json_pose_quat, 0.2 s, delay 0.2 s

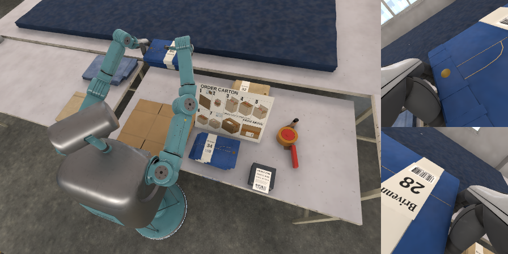R 742 -122 1112, 1 21 -98, 100 -8 -1, 59, tips 9 11 124, 19 86 126, 4 86 125. L 740 105 1111, 1 -21 -98, -100 -9 1, 64, tips 16 -7 124, 21 -86 125, 4 -86 126. Base. Camera -45 -480 1850, 44 24 -87, 30 -95 -11
{"right": {"position": [0.742, -0.122, 1.112], "rotation": [0.074, -0.731, -0.674, -0.074], "gripper": 0.059, "thumb": [0.009, 0.011, 0.124], "index": [0.019, 0.086, 0.126], "middle": [0.004, 0.086, 0.125]}, "left": {"position": [0.740, 0.105, 1.111], "rotation": [0.073, 0.733, -0.672, 0.074], "gripper": 0.064, "thumb": [0.016, -0.007, 0.124], "index": [0.021, -0.086, 0.125], "middle": [0.004, -0.086, 0.126]}, "base": [0.000, 0.000, 0.000]}

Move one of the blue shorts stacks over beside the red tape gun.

{"right": {"position": [0.739, -0.114, 1.115], "rotation": [0.072, -0.727, -0.678, -0.076], "gripper": 0.062, "thumb": [0.015, 0.009, 0.125], "index": [0.021, 0.086, 0.126]}, "left": {"position": [0.738, 0.097, 1.115], "rotation": [0.070, 0.731, -0.674, 0.077], "gripper": 0.061, "thumb": [0.023, -0.009, 0.124], "index": [0.023, -0.086, 0.126]}, "base": [-0.028, -0.080, 0.018]}
